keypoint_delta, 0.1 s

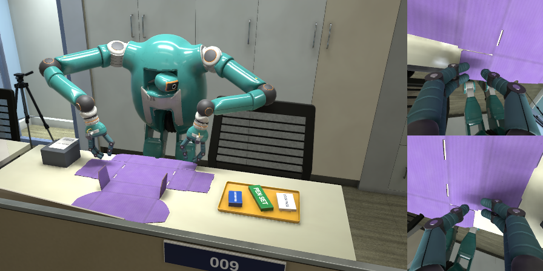R -418 712 1387, 26 97 -3, -96 26 5, 20, tips 0 -19 146, 12 18 146, -12 18 147. L -43 714 1370, -26 97 0, -97 -26 3, 20, tips 0 19 146, 12 -18 147, -12 -18 147. Base. Camera 762, 1 41 91, 100 -2 0

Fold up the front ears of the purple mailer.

R497500503497502501505500501t500499500i500500500m500500500 L502500502497500503506502503t500500500i500499501m500500500 B500500500
